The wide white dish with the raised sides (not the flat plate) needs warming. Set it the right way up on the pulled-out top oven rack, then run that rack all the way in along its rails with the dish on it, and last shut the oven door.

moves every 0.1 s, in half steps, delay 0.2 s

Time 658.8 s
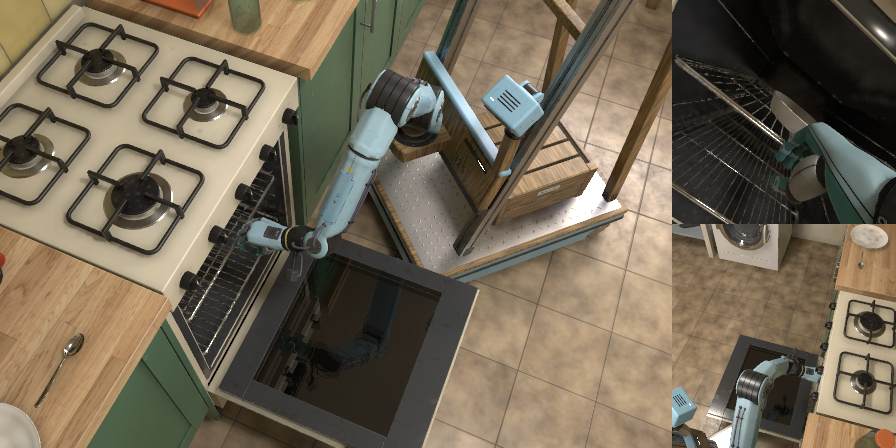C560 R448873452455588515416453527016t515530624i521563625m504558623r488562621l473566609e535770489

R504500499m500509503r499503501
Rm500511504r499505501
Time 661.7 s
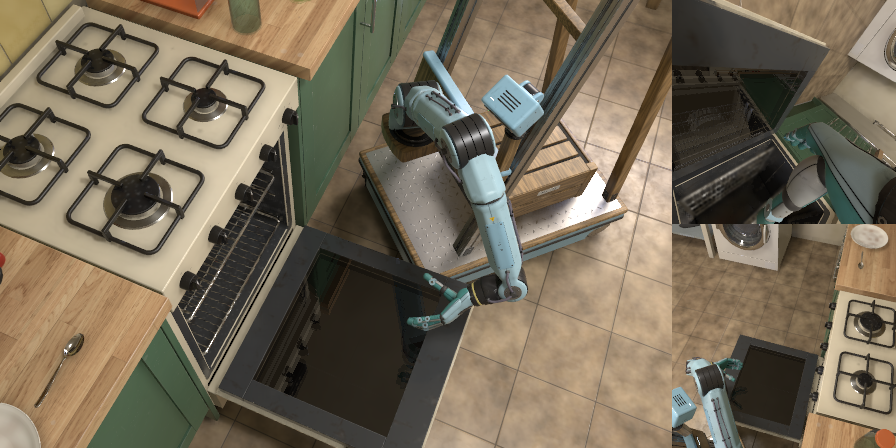C560 R569890420409517537484568429096t515488623i521606624m504606626r487607622l473601604e579789468

R646576478592436489500e547608452
R639584478589438491500e551620454
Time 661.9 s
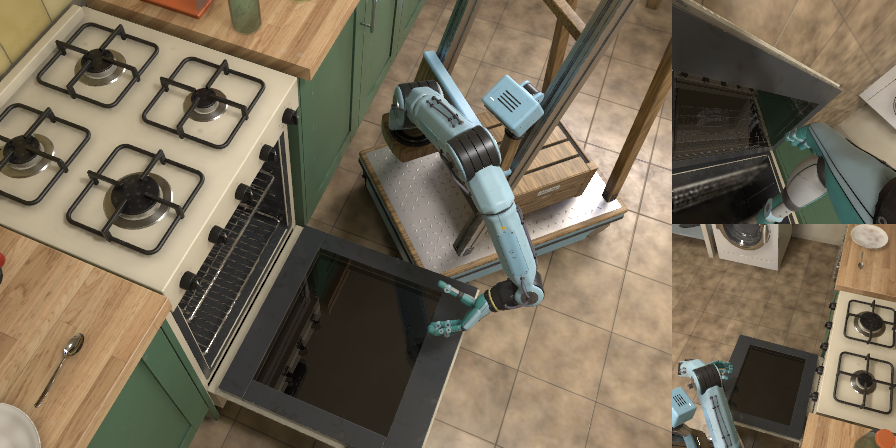C560 R580896418404512524497585447096t515488623i521606624m504606626r487607622l473601604e583796465

R618602483575448496500e556634458
R594618488559460500500
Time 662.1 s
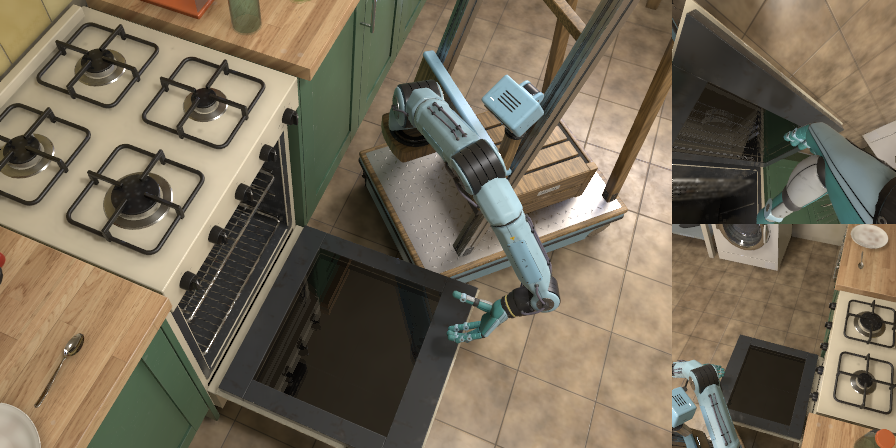C560 R589900416401511513505593464096t515488623i521606624m504606626r487607622l473601604e587805461

R564630494539474507500
R538636498522486511500
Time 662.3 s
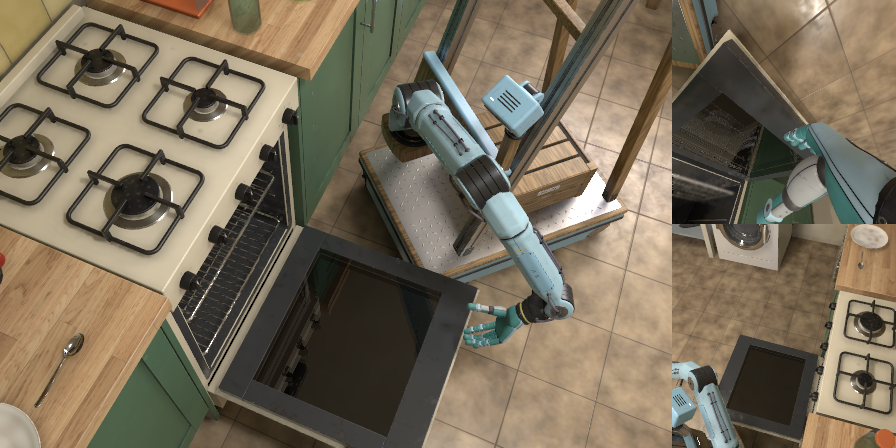C560 R599908414401510501510598486096t515488623i521606624m504606626r487607622l473601604e592816458

R518636502509492513500
R510630503502496513500
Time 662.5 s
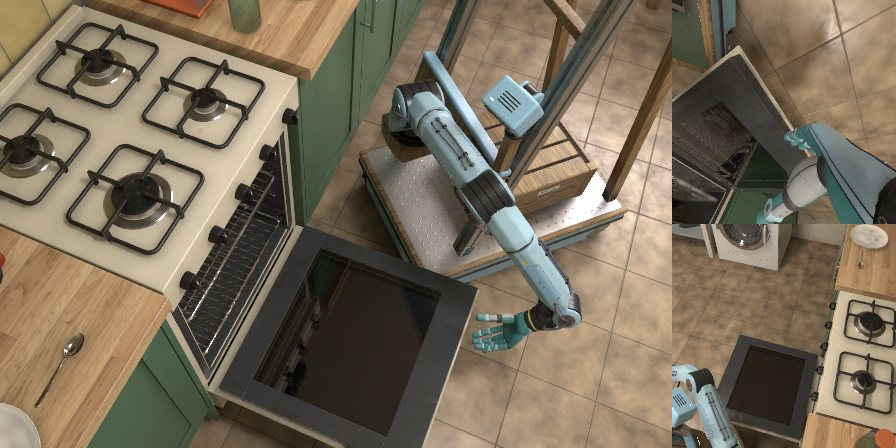C560 R604919413400509495509600497096t515488623i521606624m504606626r487607622l473601604e597827456

R505608504501498512500
R502582503e524588503
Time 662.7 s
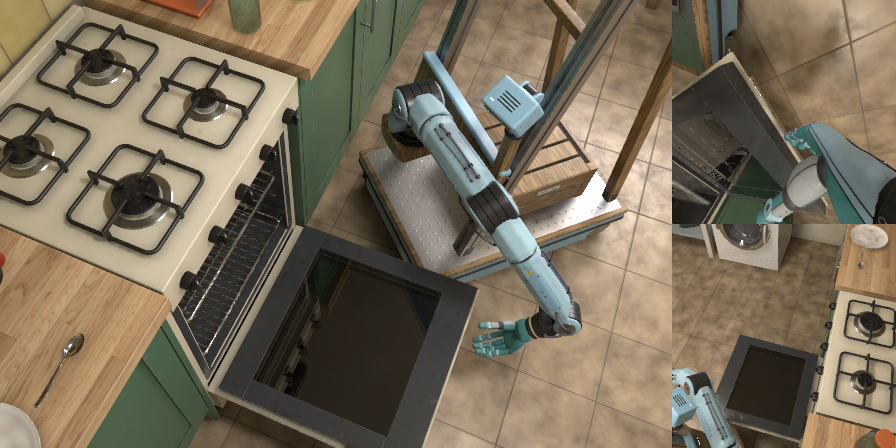C560 R605932413400504494504600500096t515488623i521606624m504606626r487607622l473601604e601837456

R501548502499500506500e510558500
Re502530499
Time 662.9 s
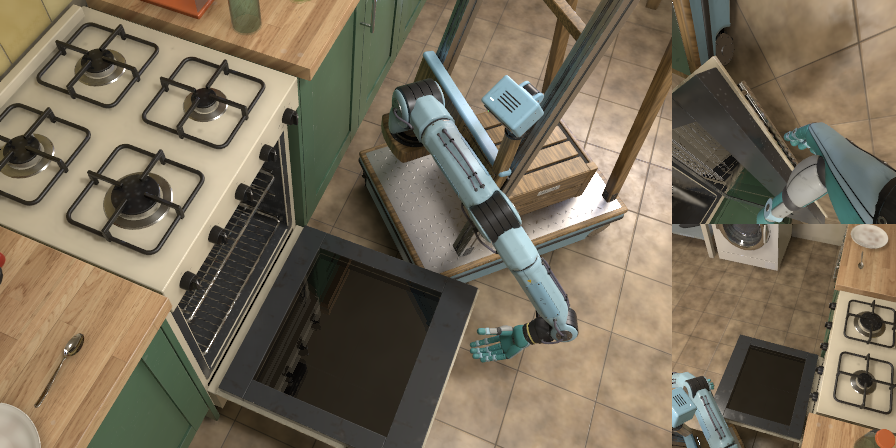C560 R606940413400501493501600500096t515488623i521606624m504606626r487607622l473601604e604845457

hold
hold
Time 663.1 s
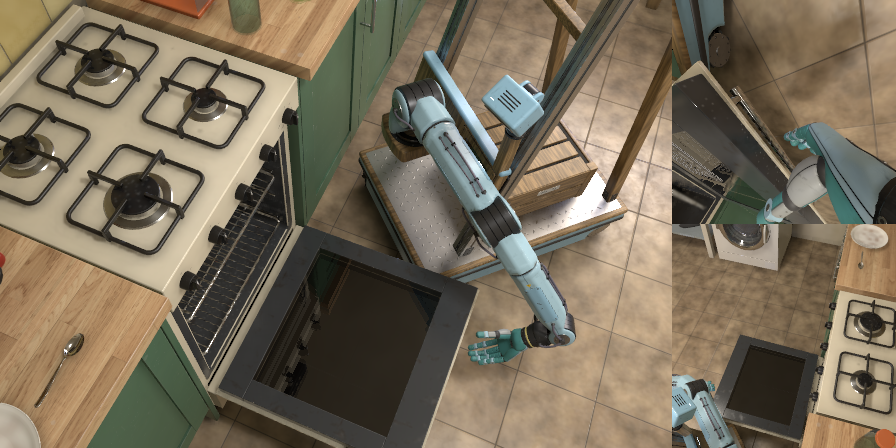C560 R606942413400500494500600500096t515488623i521606624m504606626r487607622l473601604e604849457

hold
Rt500499500i500501500
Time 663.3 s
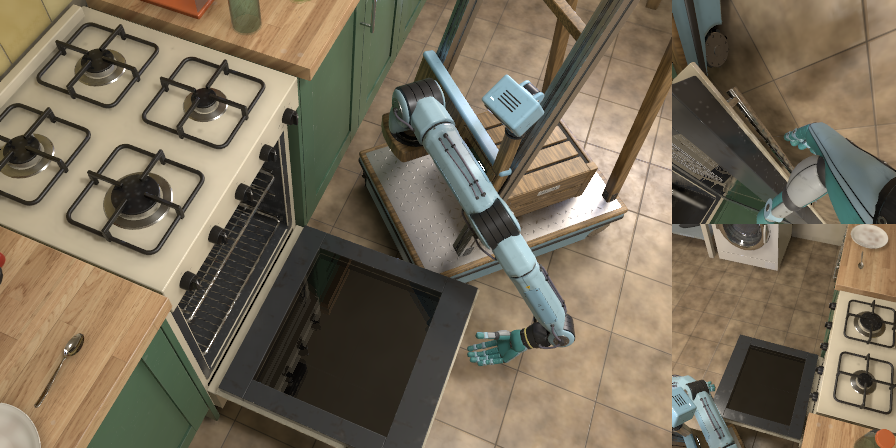C560 R606943413400500493500600500096t515487623i521606624m504606626r487607622l473601604e604849457

R501498502t500494497i500508496m500504497r500502499
Rt498486492i500519489m500511493r500508495l499507495
Rt500481488i500521485m500519487r500515491l498513491
Rt500483487i500517487m500518486r500516489l497520484
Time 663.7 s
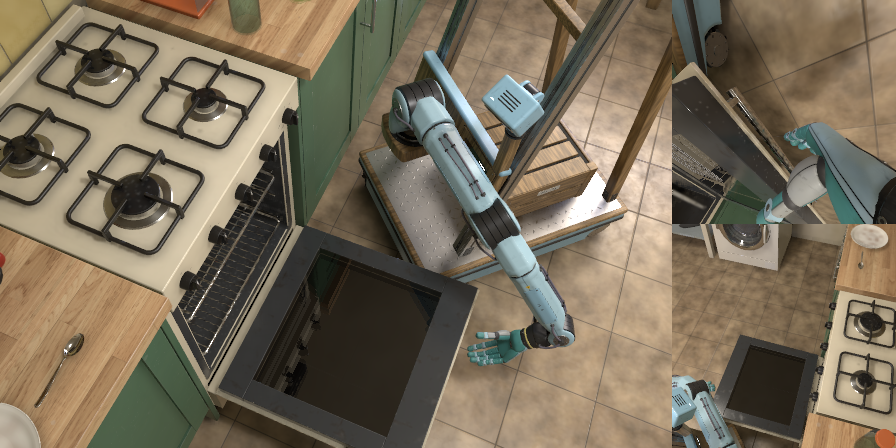C560 R606943414400500493500600500096t515483621i521609623m504609624r487608621l473602604e604849457

Rt502490491i500509491r500515488l498516486
Ri500504495m501506495
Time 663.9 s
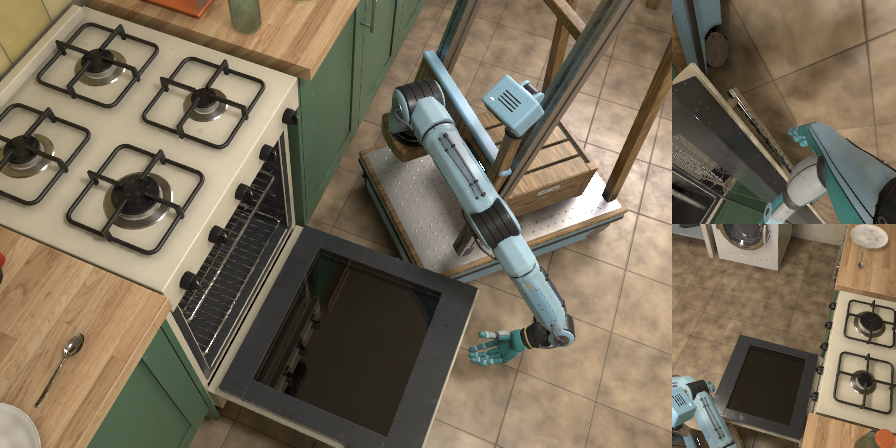C560 R606943414400500493500600500096t515470613i521624614m504622615r487619615l472610599e604849457

Rt498499498i500501498r500505495l499504495
Rt499499499l499503496
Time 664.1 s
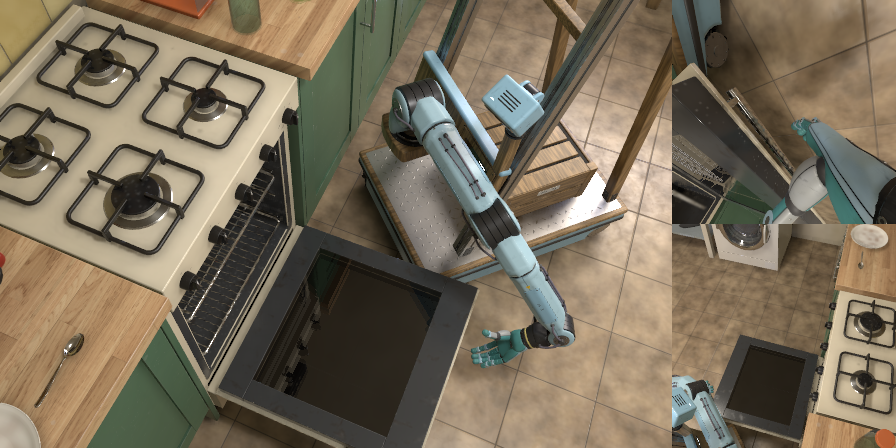C560 R606943414400500493500600500096t516464607i521630608m504629609r487629606l470622588e604849457

R497502502501500504500l499503496
R493508507500500510500
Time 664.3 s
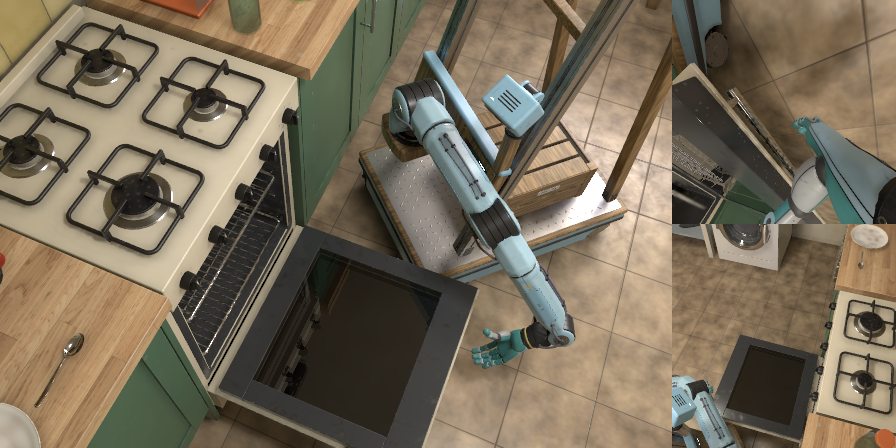C560 R606943414400500493500600500096t514464606i521630607m504630608r487630604l470622587e604849457

R488516514499500520500
R483522517498500528500
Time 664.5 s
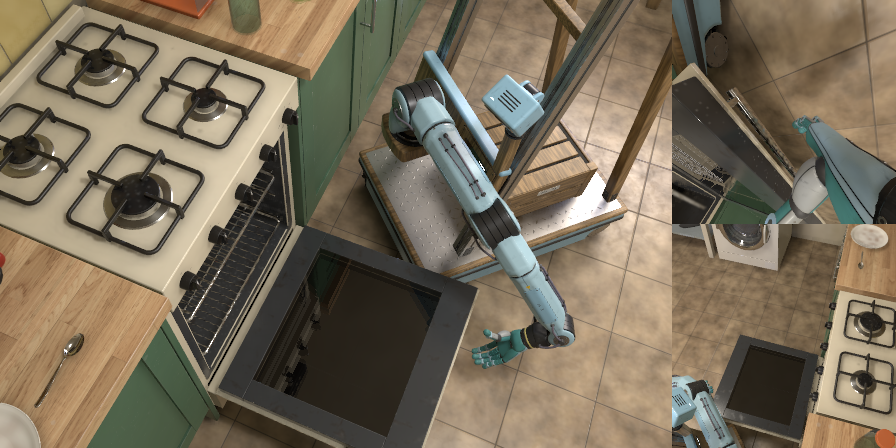C560 R605943414400499493499600500096t515463606i521630607m504630608r487631604l470623586e605850457

R478524521497498534500
R474526523496498537500
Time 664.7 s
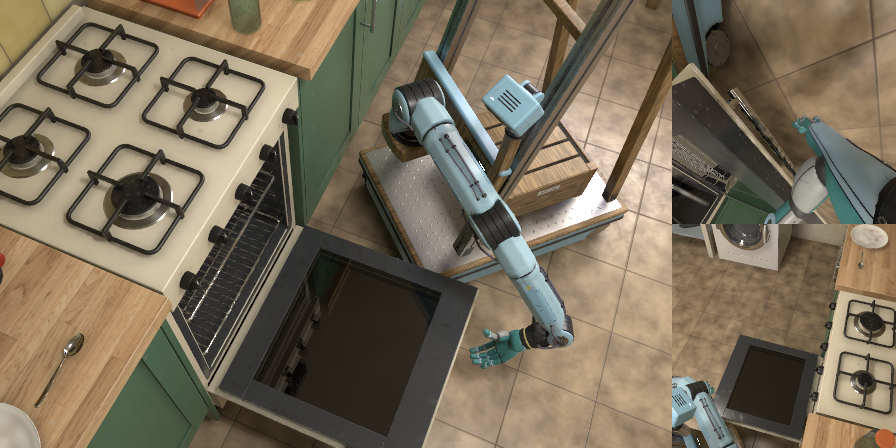C560 R604945415401492494492600499096t515463606i521630607m504630608r487631604l470624585e607854458

R473524524498498536500
R467520526497500534500
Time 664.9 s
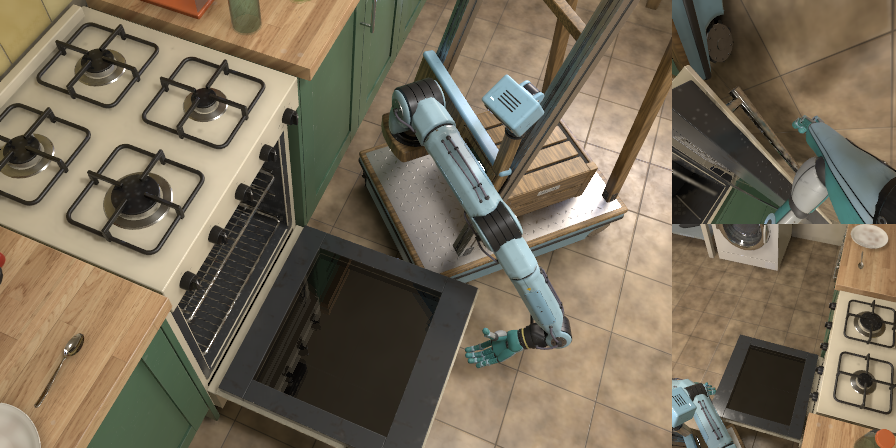C560 R602947417402482493482598499096t515463606i521630607m504630608r487631604l470624585e609859460

R464514528497500531500
R459508529499500530500
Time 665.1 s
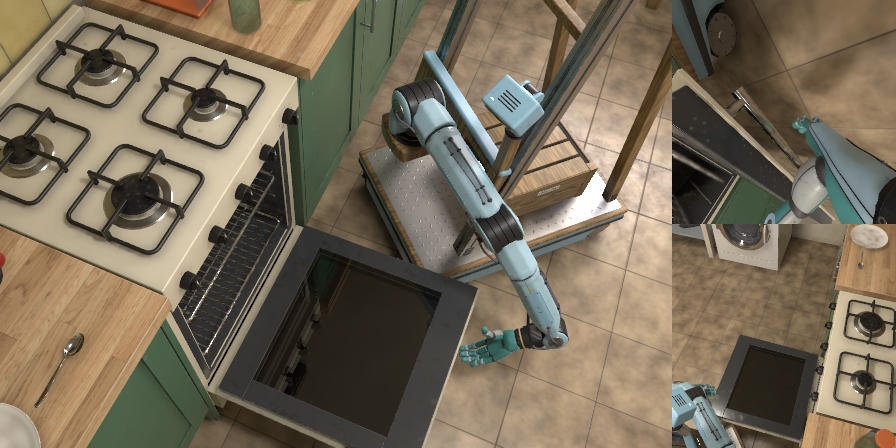C560 R600948418403475493475597498096t515463606i521630607m504630608r487631604l470624585e611864461

R460496526498500526500
R460478523499500520500
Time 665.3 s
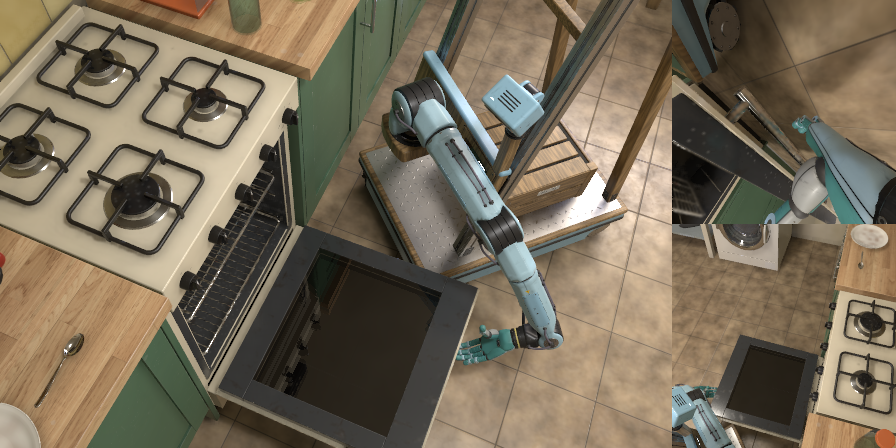C560 R598949420406467493467594497096t515463606i521630607m504630608r487631604l470624585e612867462

R467454519
R473434514
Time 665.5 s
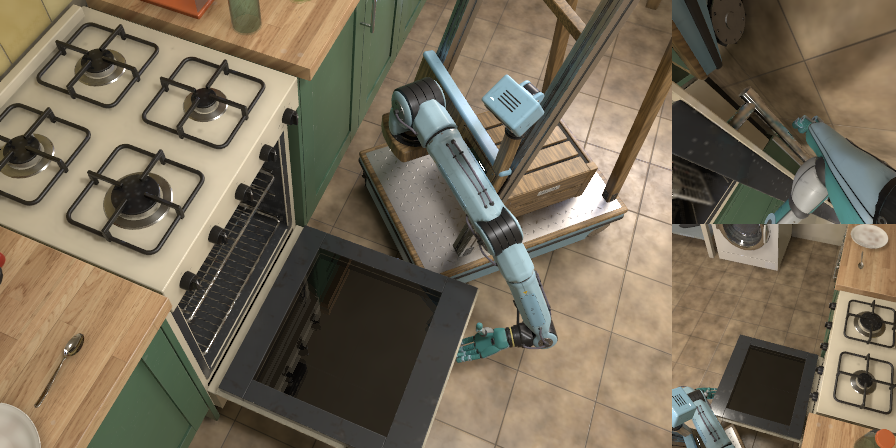C560 R594949422409460493460592497096t515463606i521630607m504630608r487631604l470624585e611868462

R478418511
R480398507499502498500
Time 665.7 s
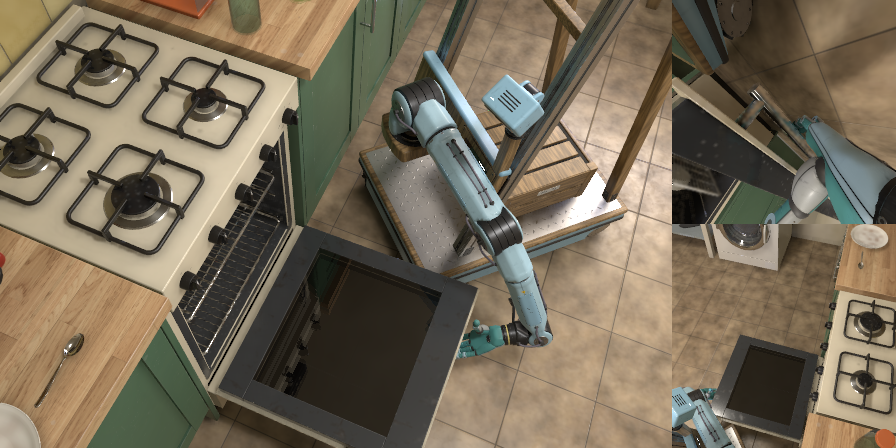C560 R592945424410457493457590497096t515463606i520631606m504631608r487632604l470624585e611863461

R477378506500502497500i503491508m499496503r502494505e469374480
R473368507500502497500i504489510m500495503r502493506e462366485
